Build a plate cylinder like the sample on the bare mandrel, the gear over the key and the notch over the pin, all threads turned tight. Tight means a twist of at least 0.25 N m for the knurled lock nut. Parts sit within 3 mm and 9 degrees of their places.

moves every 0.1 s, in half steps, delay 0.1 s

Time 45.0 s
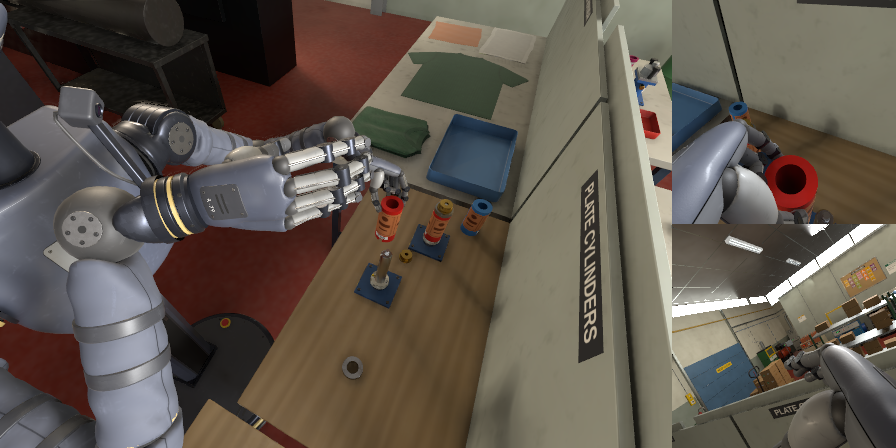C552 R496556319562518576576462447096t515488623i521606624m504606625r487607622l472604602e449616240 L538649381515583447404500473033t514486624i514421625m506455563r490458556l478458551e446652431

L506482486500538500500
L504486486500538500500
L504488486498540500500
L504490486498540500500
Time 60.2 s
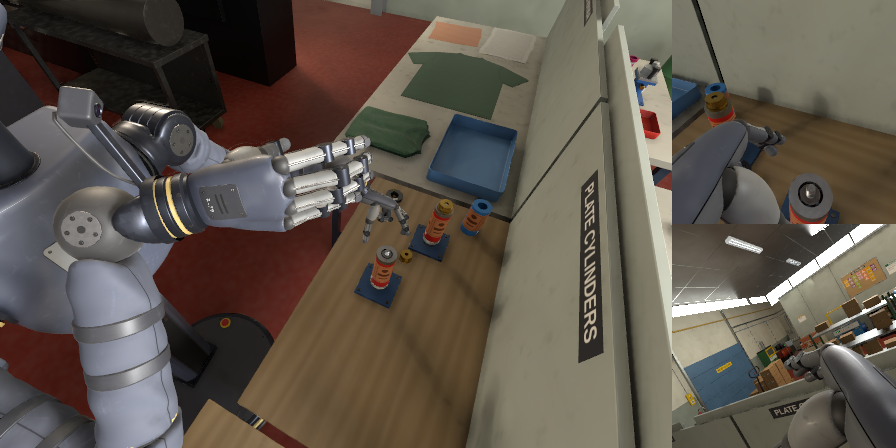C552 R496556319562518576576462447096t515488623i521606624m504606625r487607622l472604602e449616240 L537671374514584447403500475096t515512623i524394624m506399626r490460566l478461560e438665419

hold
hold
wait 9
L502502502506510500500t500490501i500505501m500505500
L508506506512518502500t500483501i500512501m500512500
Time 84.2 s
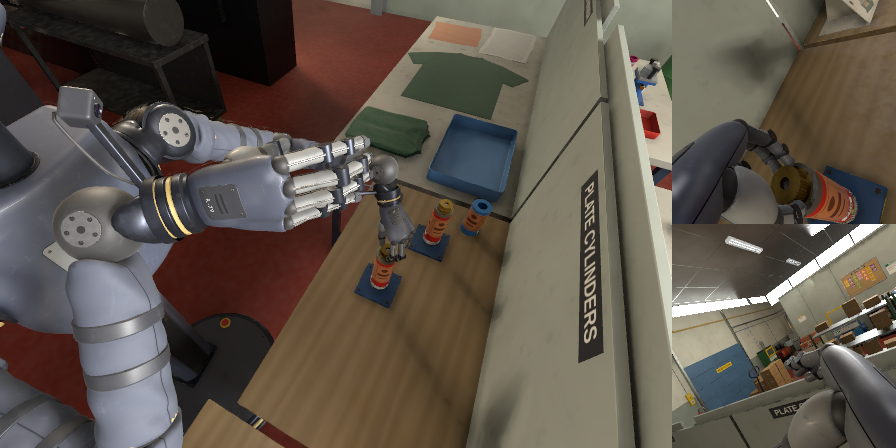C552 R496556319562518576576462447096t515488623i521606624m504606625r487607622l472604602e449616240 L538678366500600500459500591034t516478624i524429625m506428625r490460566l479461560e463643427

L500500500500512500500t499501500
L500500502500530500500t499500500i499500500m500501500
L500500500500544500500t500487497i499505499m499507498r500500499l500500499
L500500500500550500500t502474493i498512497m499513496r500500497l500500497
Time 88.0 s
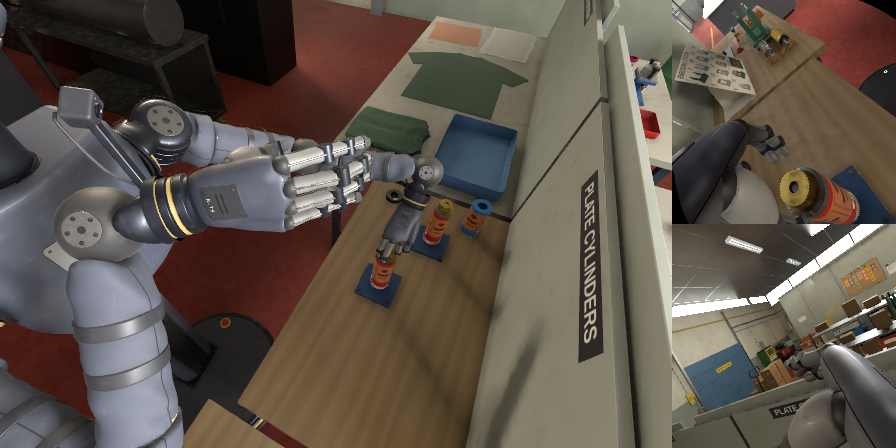C552 R496556319562518576576462447096t515488623i521606624m504606625r487607622l472604602e449616240 L539672366497600502544500590068t515495625i524411625m506412625r490460566l479461560e482634409

L478462501504464514500
L462466503504466516500
L448470507504466516500
L438474508502466518500
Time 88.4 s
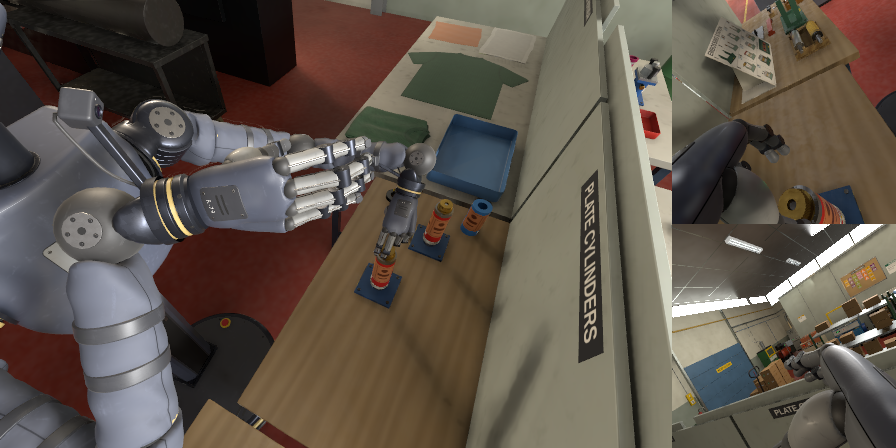C552 R496556319562518576576462447096t515488623i521606624m504606625r487607622l472604602e449616240 L531665367485599503520500598070t515496625i524411625m506411625r490460566l479461560e476636417

L432480508502464518500
L434484508500464518500
L438488508500466518500e448498559
L446494507498466518500
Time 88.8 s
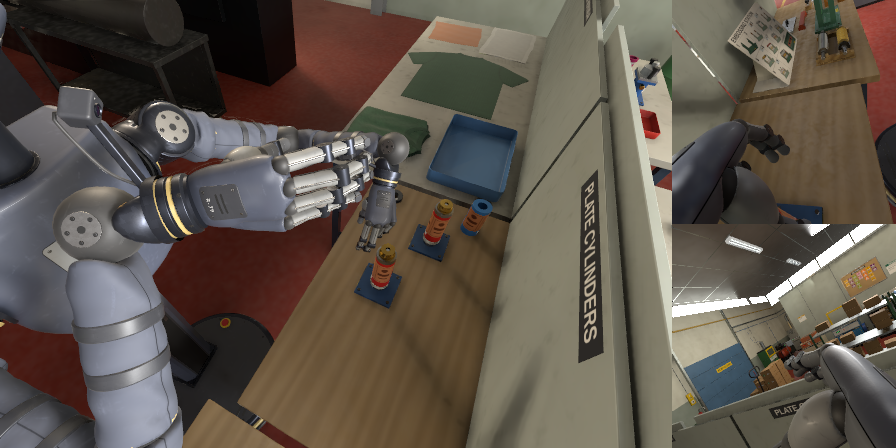C552 R496556319562518576576462447096t515488623i521606624m504606625r487607622l472604602e449616240 L518661368474597499497500600070t515496625i524411625m506411625r490460566l479461560e468638426

L456498507496466518500
L468500507496466516500
L478500505496468516500
L490502502496480510500
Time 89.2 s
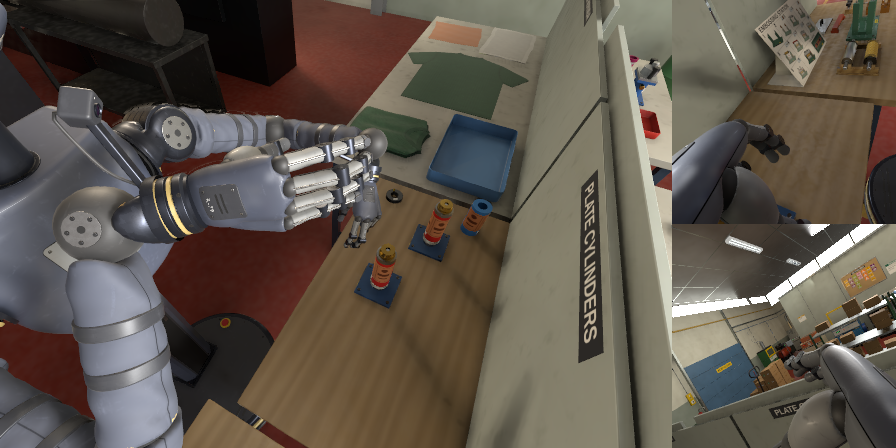C552 R496556319562518576576462447096t515488623i521606624m504606625r487607622l472604602e449616240 L509661369464593489471500596070t515496625i524411625m506411625r490460566l479461560e458636437

hold
hold
L500500500500500500500
hold
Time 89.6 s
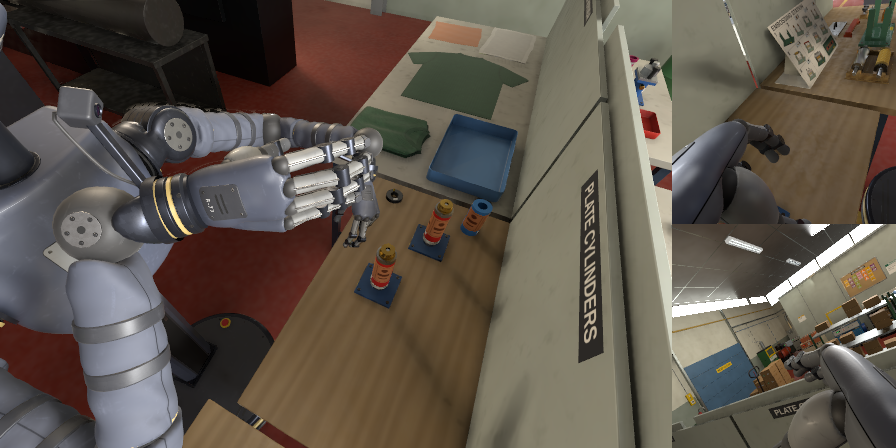C552 R496556319562518576576462447096t515488623i521606624m504606625r487607622l472604602e449616240 L508661369462591486466501594070t515496625i524411625m506411625r490460566l479461560e455636439

L500498500
hold
hold
hold
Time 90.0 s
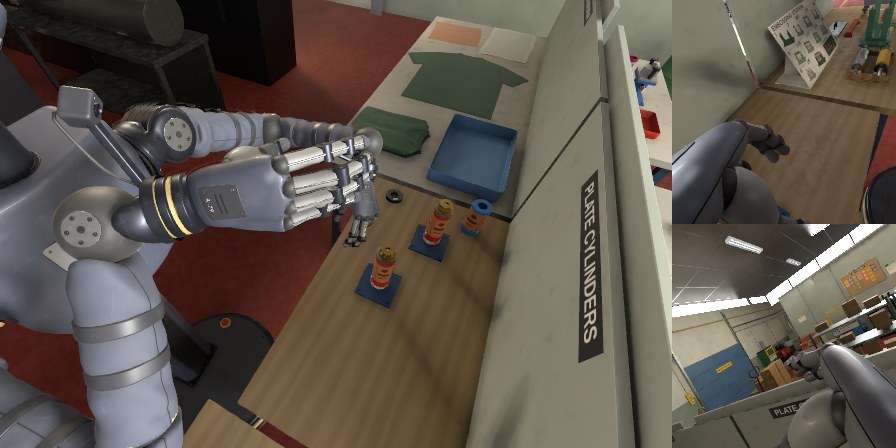C552 R496556319562518576576462447096t515488623i521606624m504606625r487607622l472604602e449616240 L508661369462591485466501594070t515496625i524411625m506411625r490460566l479461560e455636439

hold
hold
hold
hold
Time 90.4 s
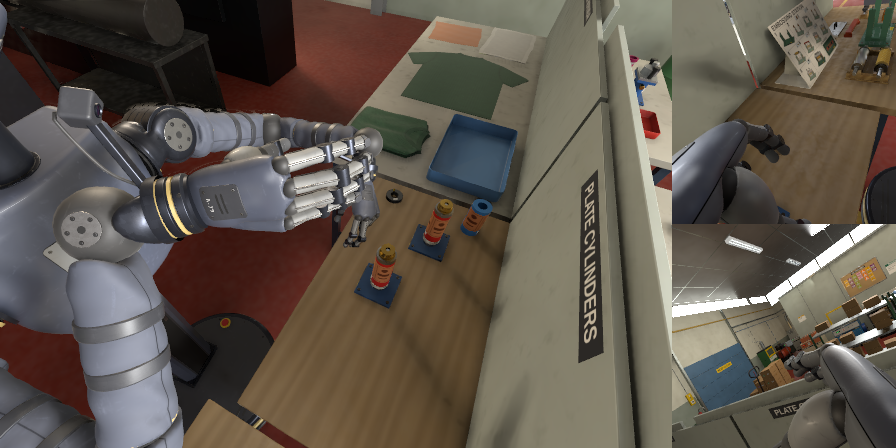C552 R496556319562518576576462447096t515488623i521606624m504606625r487607622l472604602e449616240 L508661369462591485466501594070t515496625i524411625m506411625r490460566l479461560e455636439

hold
hold
hold
hold
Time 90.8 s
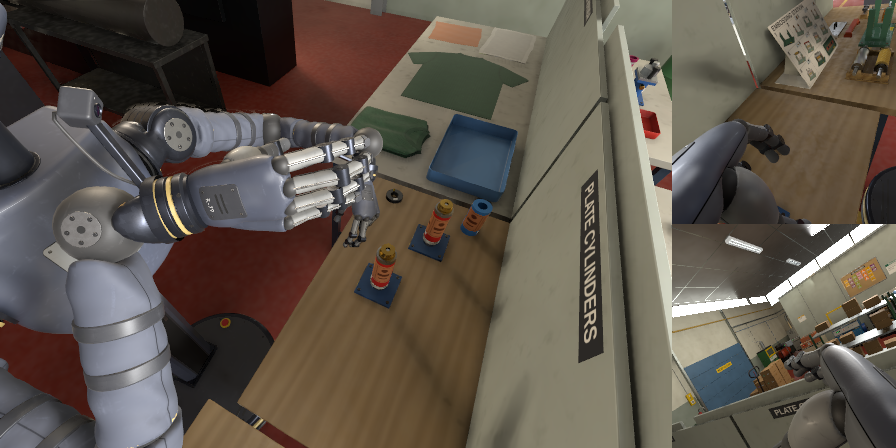C552 R496556319562518576576462447096t515488623i521606624m504606625r487607622l472604602e449616240 L508661369462591485466501594070t515496625i524411625m506411625r490460566l479461560e455636439

done
